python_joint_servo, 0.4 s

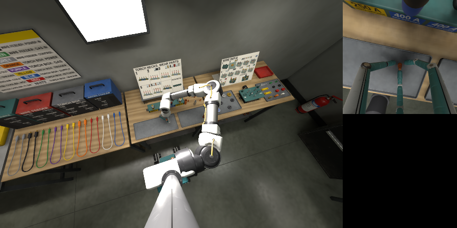R joints 99 33 -125 103 -90 58 -2, 446 -97 20, 0 0 -100, -34 -94 0, 29, tips 0 -21 200, 18 11 199, -18 11 200. Torso joints 402. Base. Camera 47 -25 1083, 38 -12 -92, -30 -95 0
arm.servo_j([1.725, 0.572, -2.187, 1.797, -1.575, 1.018, -0.037])
arm.gripper.move(0.029)
arm.move_thumb(0.000, -0.021, 0.200)
arm.move_index(0.018, 0.011, 0.199)
arm.move_middle(-0.018, 0.011, 0.200)
torso.move(0.402)
base.move(0.000, 0.000, 0.000)

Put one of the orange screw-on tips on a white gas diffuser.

arm.servo_j([1.718, 0.570, -2.188, 1.793, -1.582, 1.012, -0.036])
arm.gripper.move(0.012)
arm.move_thumb(0.000, -0.010, 0.200)
arm.move_index(0.011, 0.007, 0.199)
arm.move_middle(-0.010, 0.006, 0.200)
